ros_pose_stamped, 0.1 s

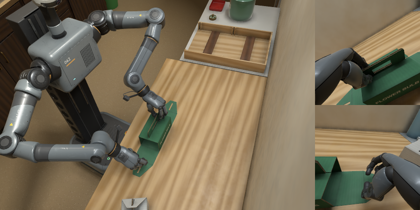R 570 -204 799, 9 47 -88, 96 -28 -6, 7, tips 17 30 108, 25 63 109, 6 44 75, -13 40 67. L 545 2 851, 17 -16 -97, -98 -14 -15, 0, tips 16 -39 122, 24 -55 124, 6 -56 122, -14 -43 57. Base. Camera 1005 -581 1859, -39 50 -78, 85 52 -9
right_pose: {position: {x: 0.5697, y: -0.2039, z: 0.7988}, orientation: {x: -0.780, y: -0.575, z: -0.181, w: 0.169}}
right_gripper: {position: 0.0073}
right_thumb: {thumb_x: 0.0171, thumb_y: 0.0296, thumb_z: 0.1079}
right_index: {index_x: 0.0254, index_y: 0.0629, index_z: 0.1092}
right_middle: {middle_x: 0.0056, middle_y: 0.0439, middle_z: 0.0754}
right_ring: {ring_x: -0.0131, ring_y: 0.0405, ring_z: 0.0671}
left_pose: {position: {x: 0.5450, y: 0.0020, z: 0.8513}, orientation: {x: 0.746, y: -0.656, z: 0.115, w: 0.002}}
left_gripper: {position: 0.0000}
left_thumb: {thumb_x: 0.0164, thumb_y: -0.0391, thumb_z: 0.1224}
left_index: {index_x: 0.0242, index_y: -0.0549, index_z: 0.1243}
left_middle: {middle_x: 0.0056, middle_y: -0.0559, middle_z: 0.1224}
left_ring: {ring_x: -0.0135, ring_y: -0.0425, ring_z: 0.0574}
base: {forward: 0.0000, left: 0.0000, turn_left: 0.000}

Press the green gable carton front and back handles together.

right_pose: {position: {x: 0.5722, y: -0.2239, z: 0.7994}, orientation: {x: -0.774, y: -0.590, z: -0.162, w: 0.165}}
right_gripper: {position: 0.0081}
right_thumb: {thumb_x: 0.0171, thumb_y: 0.0256, thumb_z: 0.1069}
right_index: {index_x: 0.0254, index_y: 0.0609, index_z: 0.1082}
right_middle: {middle_x: 0.0056, middle_y: 0.0438, middle_z: 0.0758}
right_ring: {ring_x: -0.0131, ring_y: 0.0406, ring_z: 0.0671}
left_pose: {position: {x: 0.5449, y: 0.0017, z: 0.8486}, orientation: {x: 0.745, y: -0.657, z: 0.114, w: 0.004}}
left_gripper: {position: 0.0004}
left_thumb: {thumb_x: 0.0186, thumb_y: -0.0484, thumb_z: 0.1193}
left_index: {index_x: 0.0232, index_y: -0.0483, index_z: 0.1217}
left_middle: {middle_x: 0.0056, middle_y: -0.0540, middle_z: 0.1214}
left_ring: {ring_x: -0.0135, ring_y: -0.0431, ring_z: 0.0561}
base: {forward: 0.0000, left: 0.0000, turn_left: 0.001}
